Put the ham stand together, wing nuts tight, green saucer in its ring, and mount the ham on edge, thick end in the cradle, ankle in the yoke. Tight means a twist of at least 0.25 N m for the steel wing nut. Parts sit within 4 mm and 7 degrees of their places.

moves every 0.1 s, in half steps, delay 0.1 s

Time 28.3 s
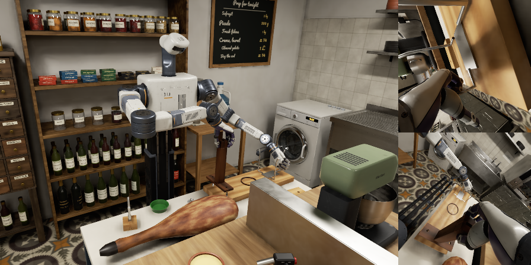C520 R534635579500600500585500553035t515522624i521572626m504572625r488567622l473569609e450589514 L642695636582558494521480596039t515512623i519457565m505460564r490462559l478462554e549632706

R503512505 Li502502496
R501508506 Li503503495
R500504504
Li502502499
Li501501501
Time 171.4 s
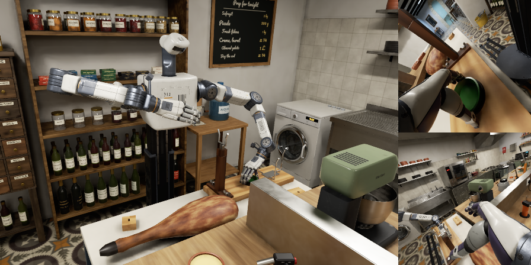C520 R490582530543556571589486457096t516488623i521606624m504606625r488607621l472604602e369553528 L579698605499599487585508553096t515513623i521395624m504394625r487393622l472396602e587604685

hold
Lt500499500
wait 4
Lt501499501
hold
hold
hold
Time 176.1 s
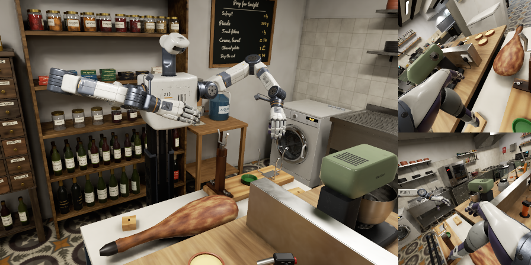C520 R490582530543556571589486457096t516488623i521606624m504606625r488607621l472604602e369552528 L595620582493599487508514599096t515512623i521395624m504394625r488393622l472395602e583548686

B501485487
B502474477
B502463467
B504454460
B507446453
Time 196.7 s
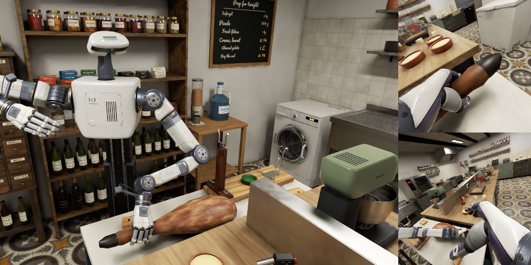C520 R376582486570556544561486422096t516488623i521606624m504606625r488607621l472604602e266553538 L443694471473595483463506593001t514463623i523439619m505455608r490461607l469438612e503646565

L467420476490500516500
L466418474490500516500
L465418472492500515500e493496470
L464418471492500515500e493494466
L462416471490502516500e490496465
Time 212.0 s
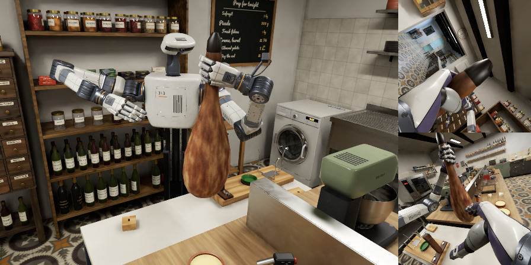C520 R444583536574556537552486416096t516488623i521606624m504606625r488607621l472604602e340553601 L509525502434473571568519571000t517457619i522443618m505463600r491468601l477462601e560600547

B456560488
B457559488
B456558488
B455557488
B455558488
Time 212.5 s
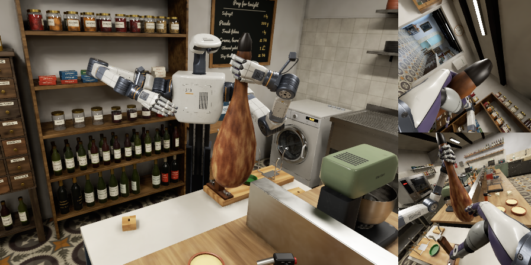C520 R476583562576556533548486413096t516488623i521606624m504606625r488607621l472604602e379553635 L540525524438473574572519567000t517457619i522443618m505463600r491468601l477462601e596600569

B456555488
B456554488
L495470522492500493500 B457553489
B457550490
B458548490
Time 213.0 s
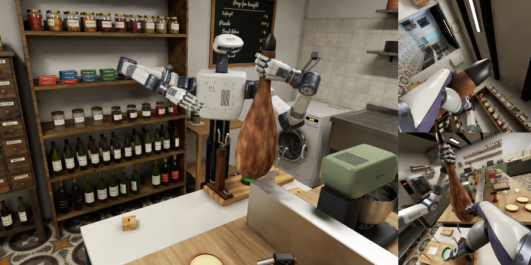C520 R502583582577556530544486411096t516488623i521606624m504606625r488607621l472604602e404553656 L564525542441473576574519564000t517457619i522443618m505463600r491468601l477462601e618600582

B460546490
B462543490
L497468521 B464540491
B466537492
B468535492
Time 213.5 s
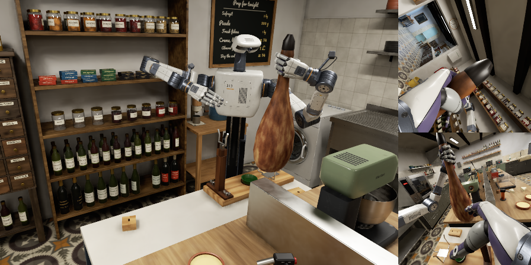C520 R528583603578556526540486409096t516488623i521606624m504606625r488607621l472604602e436553683 L588525561444473578577519561000t517457619i522443618m505463600r491468601l478462601e646600599

B471531493
B472528493
B475526494
B479523495
B482518496
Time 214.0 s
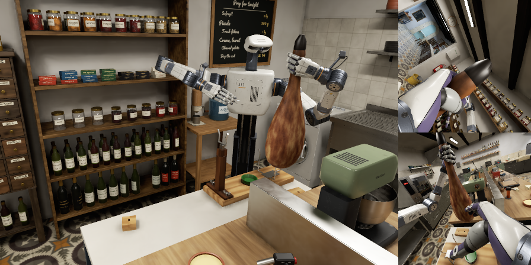C520 R543583615579556525538486409096t516488623i521606624m504606625r488607621l472604602e450553695 L602525571446473580578519559000t517457619i522443618m505463600r491468601l477462601e659600607

B485515496
B489512497
B492508498
B495504499
hold
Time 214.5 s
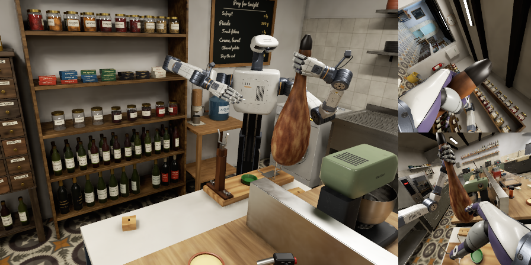C520 R551583622579556524537486408096t516488623i521606624m504606625r488607621l472604602e459553703 L610525577447473580579518558000t517457619i522443618m505463600r491468601l478462600e667600612

hold
hold
hold
hold
hold
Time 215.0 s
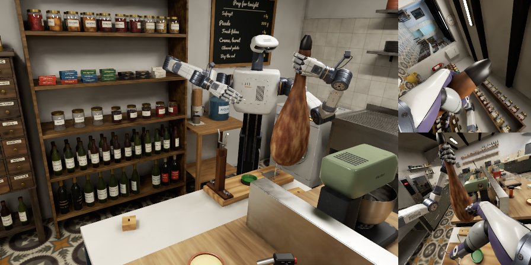C520 R551583622579556524537486408096t516488623i521606624m504606625r488607621l472604602e459553703 L609525577447473580579519558000t517457619i522443618m505463600r491468601l477462601e667600612

L500492518500500500500
hold
L496484515495500494500
L499462522t504477490
hold
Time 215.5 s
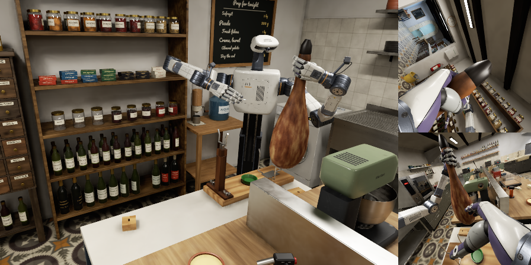C520 R551583622579556524537487408096t516488623i521606624m504606625r488607621l472604602e460553703 L609528576448468579578519559000t517457619i522443618m505463600r491468601l478463600e667604614

hold
Lt505477490
hold
hold
hold
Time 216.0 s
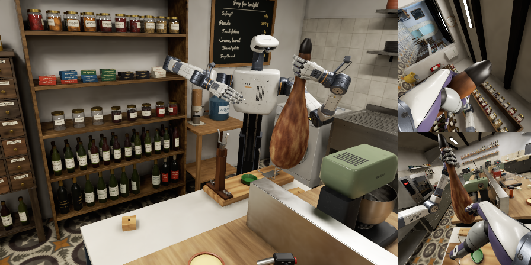C520 R551583622579556524537486408096t516488623i521606624m504606625r488607621l472604602e460553703 L609528576448469580579519559000t517457619i522443618m505463600r491468601l478463600e667604613

hold
hold
hold
hold
hold
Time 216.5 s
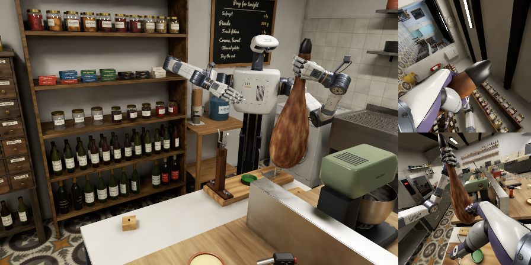C520 R551583622579556524537486408096t516488623i521606624m504606625r488607621l472604602e460553703 L609528576448469580578519559000t517457619i522443618m505463600r491468601l478463600e667604613

hold
hold
hold
hold
hold
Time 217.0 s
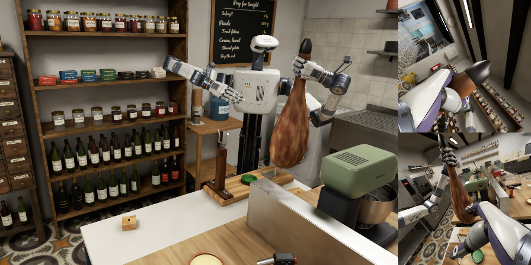C520 R551583622579556524537486408096t516488623i521606624m504606625r488607621l472604602e460553703 L609528576448469580579519559000t517457619i522443618m505463600r491468601l478463600e667604613

hold
hold
hold
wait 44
L482468546490494494500
L465468567490490494500
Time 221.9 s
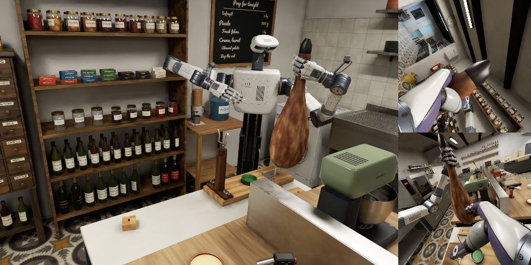C520 R551583622579556524537486408096t516488623i521606624m504606625r488607621l472604602e460553703 L609528576447469579578519559000t517457619i522443618m505463600r491468601l478463600e667605614

L459466577491488495500
L458466580493488494500
R498496514 L456466580493486494500
L456468576494486496500
L459470572493486494500
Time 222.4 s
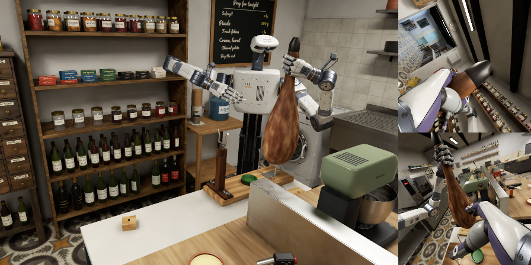C520 R551583622579556524537486408096t516488623i521606624m504606625r488607621l472604602e460553703 L599527590440470574572520567000t517457619i522443618m505463600r491468601l478463600e670612617

R503500507500502500500 L462472569492486493500
R520516486504508494500 L463474566490486494500
R540532463509514487500 L463474566489486492500e531462494
R550540452513518485500 L462474564491486491500
R550538452515522484500e521504432 L464472564492484493500
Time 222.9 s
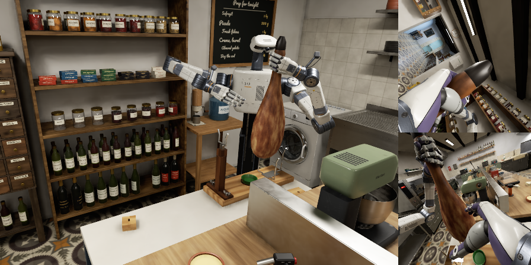C520 R555587617583551521531488406096t516488623i521606624m504606625r488607621l472604602e461553697 L587527605432469566564520575000t517457619i522443618m505463600r491468601l478462600e674615620

R546524463514522482500e520502444 L462472564492484493500
R544510472514524482500e517510452 L465470567492486493500
R541500479514524482500e514516460 L477468550
R536494483513520485500e508518470 L494470525
R524494491509512491500 L504472509492498493500
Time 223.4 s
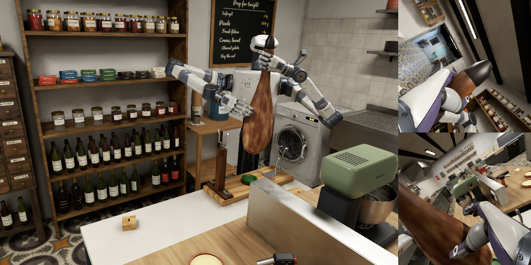C520 R568593604593535510510499401096t516488623i521606624m504606625r488607621l472604602e466556682 L577527617425470559556520581000t517457619i522443618m505463600r491468601l478462600e682607620

R513496500503506496500
Rt502506502
Rt501502501
hold
hold
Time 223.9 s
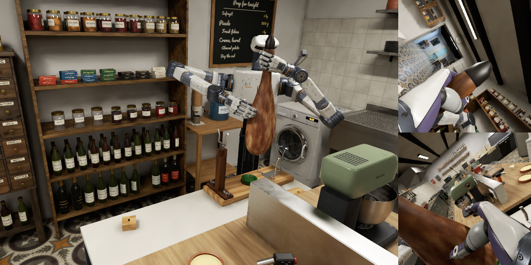C520 R572592601595531506505503400096t515488623i521606624m504606625r488607621l472604602e466558679 L578527616424471558555520581000t517457618i522443618m505463600r491468601l479463600e683607620

hold
R502494510t499500500
R510496511
R531496523 L507468514
R551496538t500503501 L508462516
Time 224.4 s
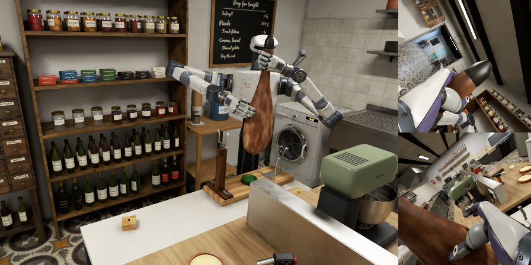C520 R571592602595531506505503400096t515486622i521606624m504606625r488607621l472604602e466558679 L577527617425470558555520581000t517457618i522443618m505463600r491468601l478463600e682607620

R548494537t501503501 L508460521
R537492527t501504501 L508460523
R530490521e506514484 L506462522
R528492518t502505502 L499466516
R521498517504502494500t502507503 L486472507499500489500
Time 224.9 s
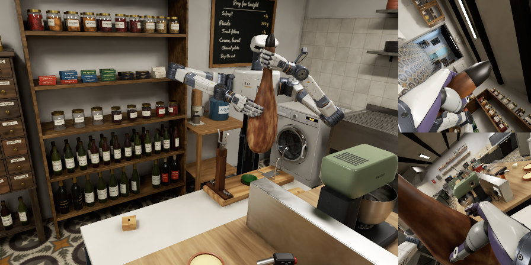C520 R581591607595531506505503400096t514484621i521606624m504606625r488607621l472604602e468561676 L579525617424472559555520581000t517457618i522442618m505463600r491468601l479463600e683605620

R516502515507502486500t503509503 L472476498503500483500
R513504514509502482500t503510503 L467478496504500480500
R512506516510502484500t503510503 L463480496505500478500
R515506517510502484500t504510503 L465482497507500477500
R518508520509500482500t504510503l499499501 L465486497508500479500
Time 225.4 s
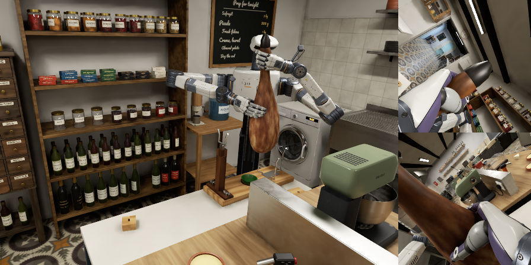C520 R585592609598520508506510401096t513485622i521606624m504606625r488607621l472605602e467571673 L572526613422476558558509581000t517457618i522443618m505463600r491468601l479463600e680600617

R518510520509500482500r500499501 L464492495508498479500
R517512518509502482500t504510503 L462496494507498477500
R517514518511502481500t504511503l500497502e507580497 L459500493507500477500
R518516520511500481500t505511503r500498501e509586500 L456506492507500477500
R518518520511500481500t505512503i500498501r500497501 L455508490507500477500
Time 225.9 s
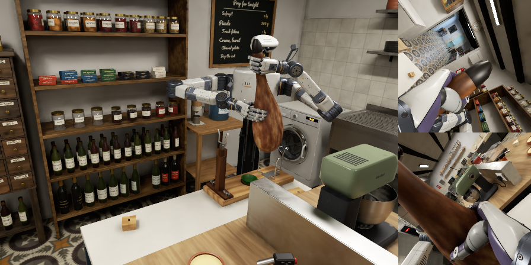C520 R586596610600505508507518402096t514486622i521607624m504607625r488609621l472607601e466586673 L563532608420483557559493580000t517457619i522443618m505463600r491468601l478463600e676596614

R521518521511500481500l500495503 L455512490507500477500
R522518523510498480500t504511503i500496501r499496501 L454516491507500477500
R524520522512498479500l499494504 L454520491507500477500
R524520522512498479500t504510503i499494502r499495501 L450526488507500477500
R521522521512498479500t503510503 L448530487507500477500
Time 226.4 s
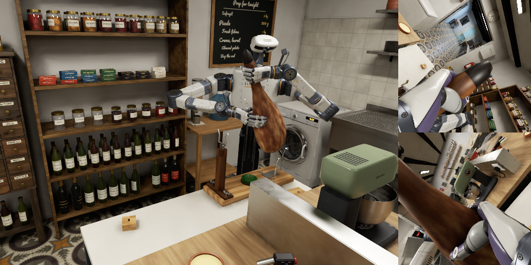C520 R586603610599489507510525404096t515485622i521607623m504607625r487609621l472608600e468603676 L554544602418490556557476579000t517457618i522443618m505463600r491468601l478463600e670595612

R518522520512496479500t503510503m500498501l499492505 L443534487509502476500
R517522518511496477500t502510503i500493502r500495502 L440536486509504476500
R517522518513496476500i500492502m500499500l499491505 L440542484507504477500e449472486
R517522518513496476500t501510503i500491503m500500499l499490506 L439546483509504476500e446476488
R517520516512494474500i499491503r500494501l498491505 L438548481509504476500e438484490
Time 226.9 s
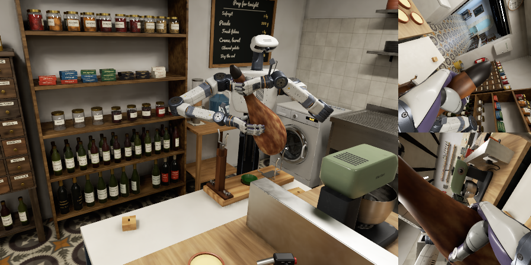C520 R584613609597475504512533406096t516483621i521605624m504606626r487608621l472608600e470615681 L542560596417497556552461575000t517457619i522443618m505463600r491468601l478463600e663595611

R519516517510494475500t501510503i499489503l499487507 L440544484508504479500e436484491
R526502523506494480500t500510502i499487503l499488507 L455522495505504482500
Rt499511503i499488503l499487507
Rt498511503i499489503l498487507
Rt497511503r500496502l498486507
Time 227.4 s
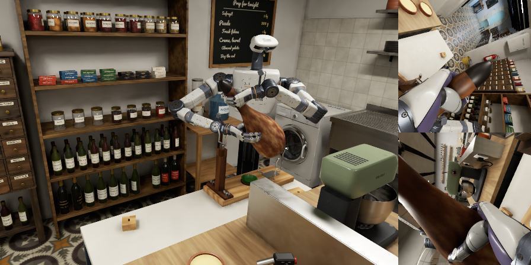C520 R580621607594466501515537408096t518482621i521602625m504606625r488606621l472608600e471620684 L533574590417502556548450573000t517457619i522443618m505463600r491468601l478463600e656597610

Rl498486507
Rt496512503r500498501
Rt495513503l498487507
hold
Rt494512503r500499500l498486507
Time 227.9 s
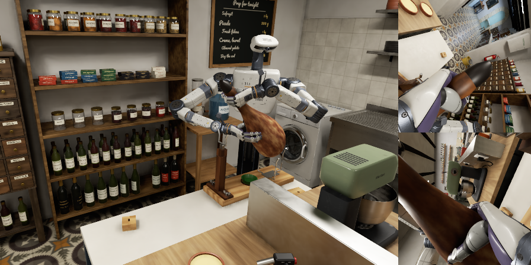C520 R580620607594466501515537408096t517481621i521603625m504606625r488605622l471606602e471620684 L533574591417502555547450573000t517457619i522443618m505463600r491468601l478463600e656597610

hold
Rt494511502
Rt493512502r500499500l499485507
R540486530504494489500 L486490509
R546504531t493512503r500499500 L492508511499506494500
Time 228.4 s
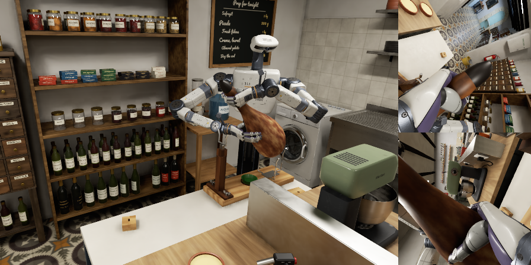C520 R580620607594466501515537408096t516482621i521603625m504606625r487606622l471605602e471620684 L534574591417502555547450573000t517457619i522443618m505463600r491468601l478463600e656597610

R548520532504494489500i500488503l499484507 L494524510502506495500
R546524531r500499500 L491530509
R542526529t494514503l499483507 L486532509
R540528528501494488500l499484507 L480532509
R538526529t494513503 L478532510501506493500
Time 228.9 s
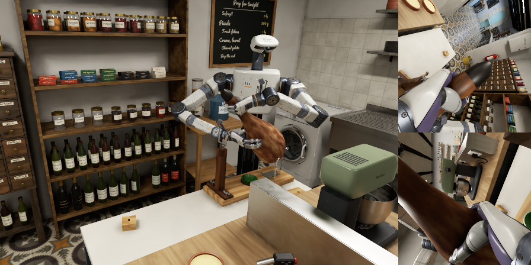C520 R582632608594466501515539409096t514481620i521603625m504606625r487606621l471605602e474625685 L535585591417501555547450572000t517457619i522443618m505463600r491468601l478463600e659604612

R540524528501494488500r500499501l499482508 L480530509
R541520527t495511502 L480526509
R541516527l499481508 L480522509500506491500
R541510527501494488500e529538504 L480516509e479490492
R541500527t495511502l499480508e528534502 L480504509
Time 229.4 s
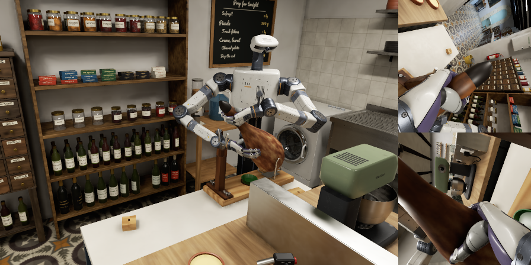C520 R582645608594466501515540409096t514482621i521604625m504606625r487608622l471606601e477630686 L535599592417501556547449572000t517457619i522443618m505463600r491468601l478463600e659612615

R541492527e524526500 L480496509
R541488527t496511502r500498500l499482508e521520497 L480492509
R541486527l499483507e520520495 L481488511
Ri501487503e517518494
Rl500484507
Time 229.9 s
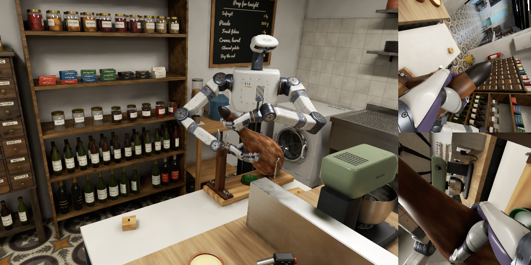C520 R582650608594465501515540410096t514482621i521604625m504606625r487607621l471606601e479633687 L534604592417502556547449572000t517457619i522443618m505463600r491468601l478463600e659614616

Ri500488503r500498501l500486506
Rl500485507
Rl500485507
R540476523i499488503
Rt495512503
R537476522r500497501 L484480508t503486495i500505499m500501499l503502499
R533478518i498488503 L487484506t500498499i500501500m500500499l501500500
R527480516 L491488504t500502500i500499500m500498500r500498501l499499500
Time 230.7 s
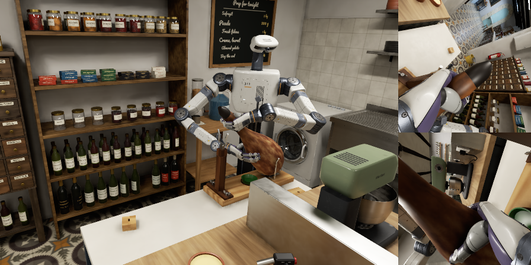C520 R582650608594465501516540410096t514482620i522603625m504606625r488607622l473606601e479633687 L534605591417502556547448572000t517458619i522442618m505463600r491468601l478462601e659614616

R522482514498496490500t496513503 L495494503501506493500t500502500i500497500m500496501r499496501
R518486509l500485507 L498502501t500507501i501493502m500491507r498489506l498493502
R512488506498496492500t497513503 L503512501501506493500t501512503i500486505m500485515r497476515l495474507
R509488505l501485506 L512520507501506493500t500515504i499485505m499480518l496470507
Rt497512503r500498500l502484506 L526534518t500512504i499485505m499482514r499479511l499474504
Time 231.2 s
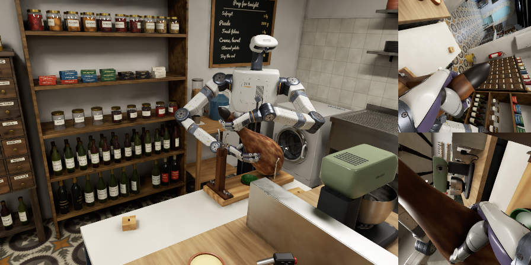C520 R581650608593462502517539409096t514482621i520603625m504606625r487606622l471605602e480633686 L534605590418502557547446570015t516471621i522430622m504450612r488450613l472445607e658613615

L538542529t499505502i498487503m500486507r499485506l500488501
Rt497511503i501488503l503485506 L544544532t500500501i499494502m500490505r500489504l501496501
Rt497511502l503487505 L542542533i500505500m500493503r500494502
Ri502489502r500499500l503486506 L540542532t500499500i501512499m500496502r500497501
R515484508499496494500l503487506 L533540528502500499500i500511499
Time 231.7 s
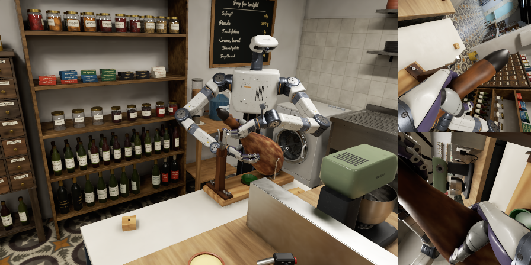C520 R581651607592462502518539410096t514482621i520602625m504606625r487606622l472604602e480633685 L543616596419504558547445569038t515478624i521420626m504430625r488430621l473426609e667619620

R512488507502496490500t495511502l503485506 L522540523505500496500r500499500
R512492506504496489500t496511502i501491502l503485506 L509538515506500493500i500502500
R511494504503498488500t498511502r500499501 L497532508507498492500l499500500
R511494504503498488500 L490528502507498492500
R512492503505496487500 L487526502509498491500e483494492
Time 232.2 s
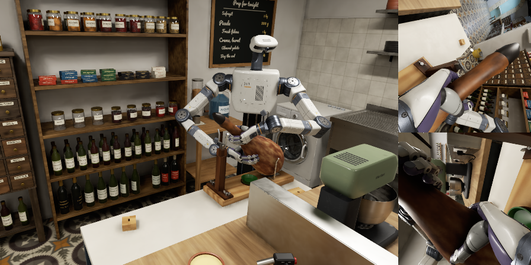C520 R579653607590457500520541411096t513482620i521600625m504606625r487607622l472605602e481634686 L546625598420507560545441567034t515477624i521429625m504429625r488429621l473426609e671622622

R512490503504496485500t499511503 L487524500509498491500
R512490501504498485500t500512503r501499500l504485506 L487524500507498492500
R510490502505498487500t501512503 L485524501507498492500
R509490500503498488500t502513503i501492502 L485522501507496492500
R508492498502496486500t503513503 L485524501506498490500
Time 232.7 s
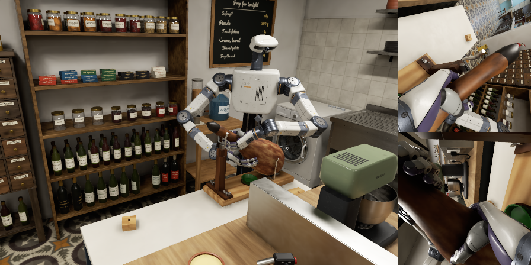C520 R578657606586450497523544413096t512482620i521599625m504606625r488607622l472605601e483636686 L542633596421509560540434563034t515477624i521429625m504429625r488428621l472426609e665622620

R503500496504496485500t502513503 L483526501506498490500
R500500496503498488500t502513503 L484524503506498493500l500500499
R504494498t502514504r500499501 L488512508
R504492498502498495500i499492502r499500500l503486506
R504492498t502516505l502485506
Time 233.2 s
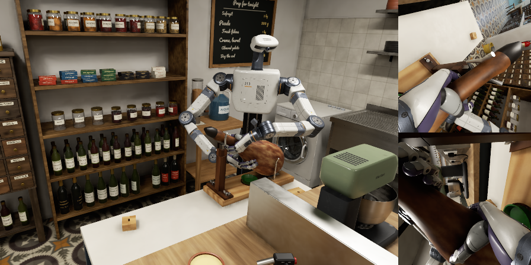C520 R577659605583445497526544414096t514481620i523599626m504606625r488606622l473604602e486638684 L540637594422513561536430561035t515479624i521429625m504429625r488428621l472426609e660621619

Rl502486506 Lt500499500i500499500m500499500r500501500l500501501
Rt503518505i498493501l502486506 L493506508t500494499i500502500m500501500r500505500l500505501
L493506508503498501500t500490499i500504500m500502500
Rt503519505i498493501 Lt501486498i500506499m500503500l500501500
Rt503518505l502485506 Lt500489498i500504499l500501500
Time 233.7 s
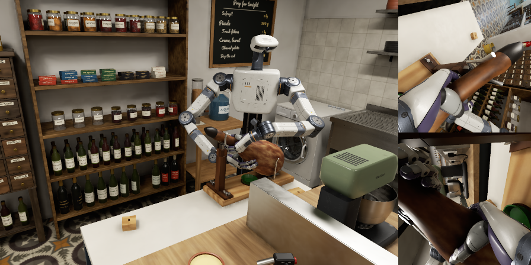C520 R576659605583445497526544414096t513481620i522598626m504606625r487606622l473604602e486638684 L540637594421513560536430562031t515477624i521431625m504430625r488433621l472430609e660621619

Ri498493502 Lt500494499i500500499m500499500
Lt500498500i500497500l501501500
Rt503517505 Lt499500501
Ri498491502 L493508508t499501501i500497501m500499500
L498510505
Rt504517505i498490502 L503510501
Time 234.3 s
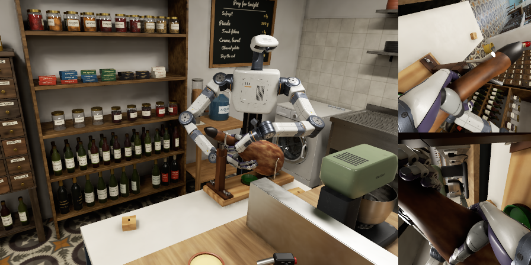C520 R576659605583445497526544414096t513480620i521600626m504606625r487606622l472603602e486638684 L540637594422513561536430562033t515478624i521430625m504430625r488433621l473429609e660621619

L506512499t500498500i500499500m500499500
Rt504516505l503486505 L510512498l499500500
Rt504515504
Rl504486505 Lt498494499i500501500m500501500
Lt498491499i500503500m500502500l500501500
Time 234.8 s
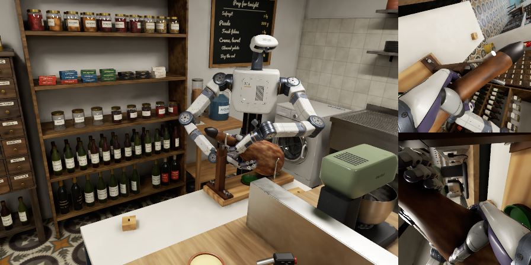C520 R576659605583444497526544414096t515482621i520600626m504606625r487606622l472603602e486638684 L540638593421513560535429561035t518479624i521429625m504429625r488433621l472429609e661621619

Rt503513503l504487505 Lt498490499
Rl504486506 L505510502t498492499
Rt502511502l504486505 Lt497496499i500499500
Rl504485506 Lt497498500m500499500
Rt502510502 Lt497499500i500498500
Ri499489502
